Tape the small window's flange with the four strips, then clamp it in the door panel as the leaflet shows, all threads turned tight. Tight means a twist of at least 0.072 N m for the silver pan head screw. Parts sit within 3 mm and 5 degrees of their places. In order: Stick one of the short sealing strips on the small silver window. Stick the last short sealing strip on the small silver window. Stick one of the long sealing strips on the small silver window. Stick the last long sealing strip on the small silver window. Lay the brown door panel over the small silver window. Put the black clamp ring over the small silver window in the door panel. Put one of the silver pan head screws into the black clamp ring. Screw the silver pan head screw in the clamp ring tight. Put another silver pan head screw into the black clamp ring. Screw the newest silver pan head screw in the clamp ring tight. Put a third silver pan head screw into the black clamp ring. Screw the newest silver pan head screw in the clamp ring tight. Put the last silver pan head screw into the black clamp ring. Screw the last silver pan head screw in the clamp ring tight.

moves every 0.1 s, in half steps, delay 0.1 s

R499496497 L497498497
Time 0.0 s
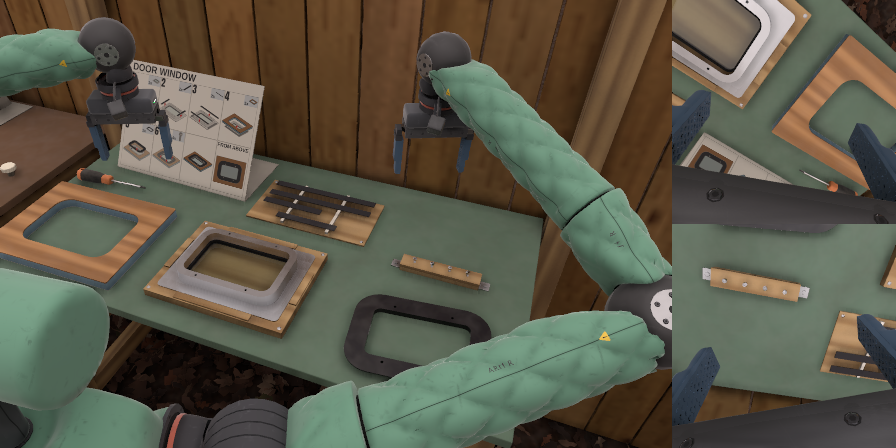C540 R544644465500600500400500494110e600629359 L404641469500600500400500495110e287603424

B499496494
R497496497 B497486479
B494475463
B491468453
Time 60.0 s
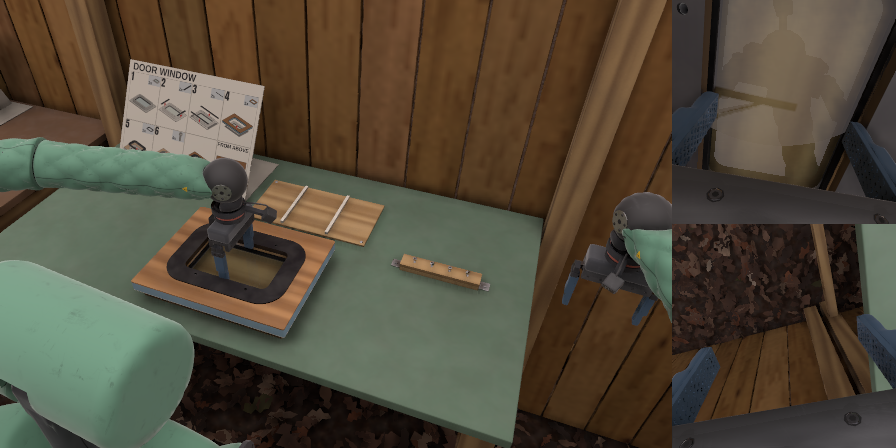C540 R622689417500600500408500539110e627653291 L445705464500600500465500406099e320636450

Re505526519
hold
Re505524515
hold
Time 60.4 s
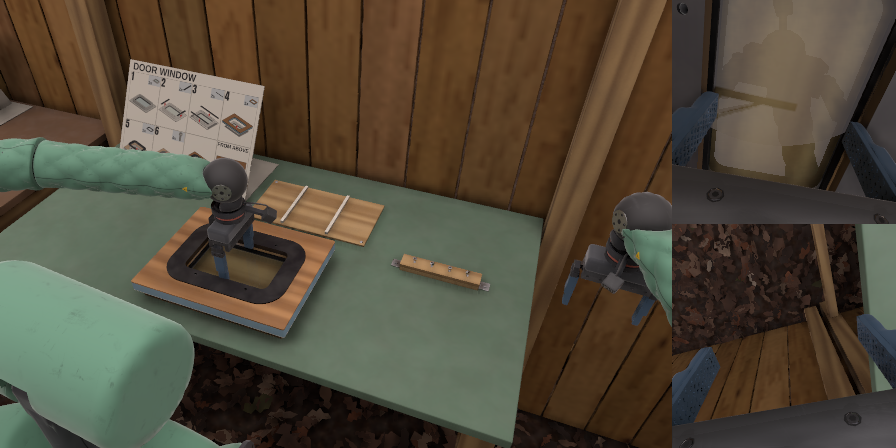C540 R622689417500600500408500539110e628656292 L445705464500600500465500406099e320636450

Re505520515
hold
Re505518515
hold
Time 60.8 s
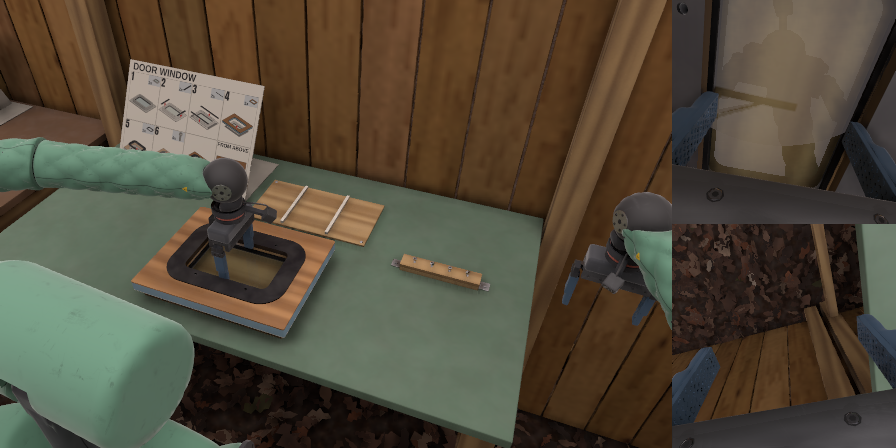C540 R622689416500600500408500539110e628658292 L445705464500600500465500406099e320636450

hold
Re504514517
hold
hold
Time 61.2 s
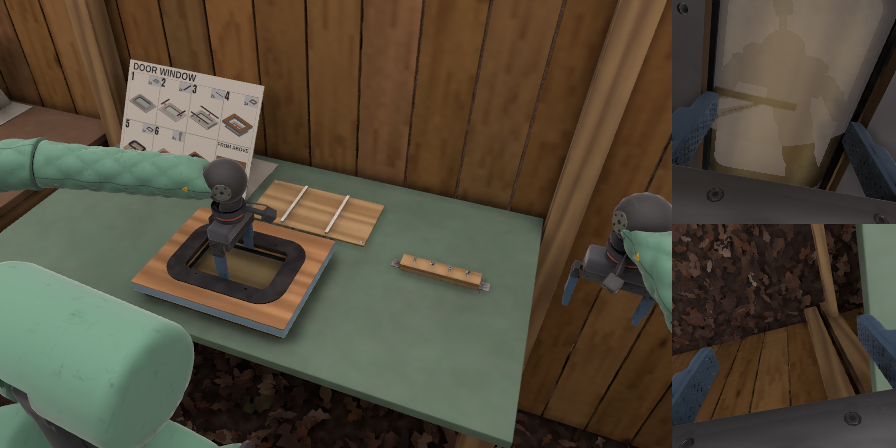C540 R622689417500600500408500539110e628660293 L445705464500600500465500406099e320636450

Re503514514 Le510504506
hold
hold
hold
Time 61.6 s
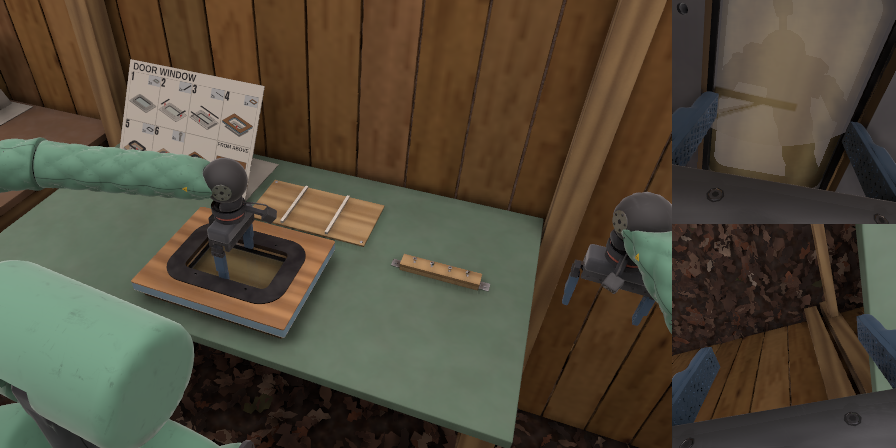C540 R622689417500600500408500539110e628662293 L445705464500600500465500406099e320637450

Re503512514 Le507504505
hold
hold
hold
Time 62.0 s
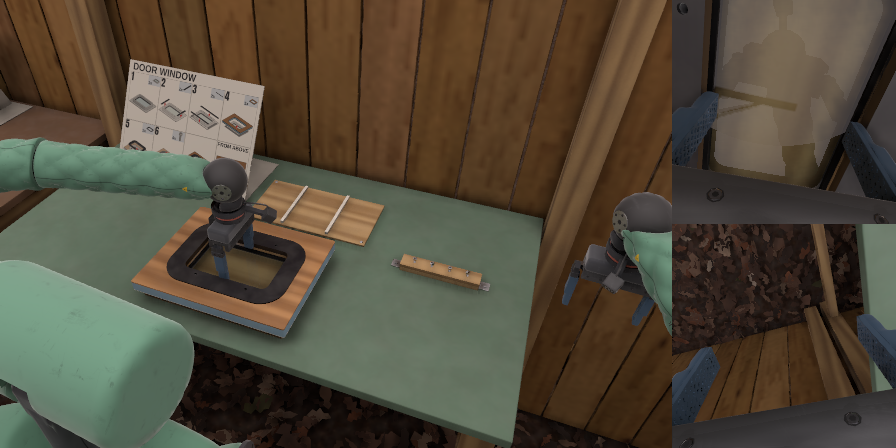C540 R622689417500600500408500539110e629664294 L445705464500600500465500406099e320637450

Re505506515
Le507496503
Re503510514 Le509494504
hold
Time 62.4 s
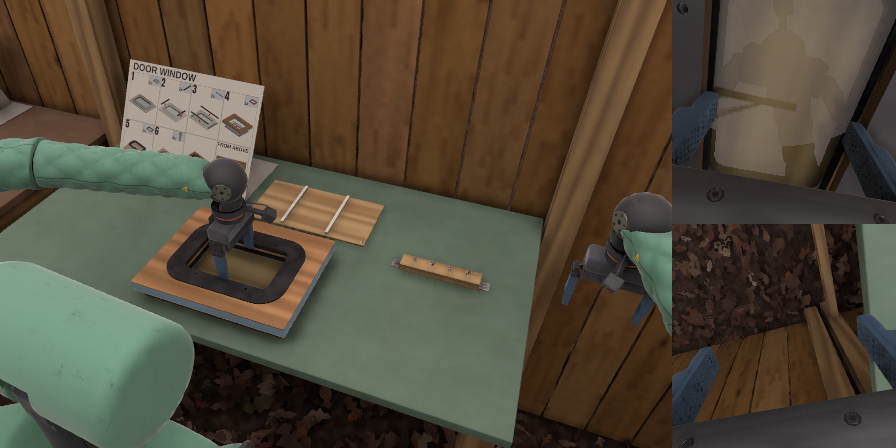C540 R622689417500600500408500539110e629664294 L445705464500600500465500406099e320636450

hold
hold
hold
Re502506516
